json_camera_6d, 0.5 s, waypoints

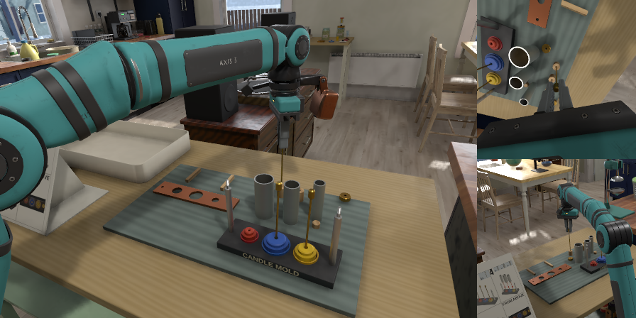R 110 -43 734, 4 89 45, -10 -45 89, 10. Camera 489, -5 -88 -48
{"arm": {"position": [0.110, -0.043, 0.734], "rotation": [-0.994, 0.084, -0.074, -0.104, -0.447, 0.888], "gripper": 0.010}}

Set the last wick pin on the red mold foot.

{"arm": {"position": [0.083, -0.107, 0.654], "rotation": [-0.994, 0.080, -0.077, -0.104, -0.449, 0.887], "gripper": 0.000}}
